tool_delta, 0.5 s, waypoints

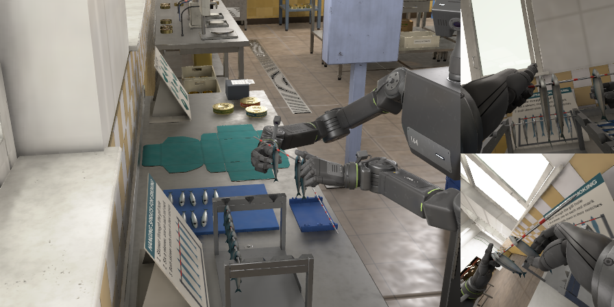R 105 620 1413, 46 -2 -89, -89 0 -46, 13, tips 13 27 104, 20 53 105, 4 52 104, -9 36 47, -18 35 42. L 152 603 1281, -74 53 41, 66 67 33, 0, tips 45 -84 65, 19 -39 47, 4 -37 45, -10 -35 39, -24 -37 42. Base. Camera 890, -1 39 92, 100 2 0

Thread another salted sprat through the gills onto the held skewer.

R499500564499501500487t501511496i499496499m500495498r500499500l501499500 L500500500500500500500t500500500i500498499m500499500r500499499l500500500 B500500500
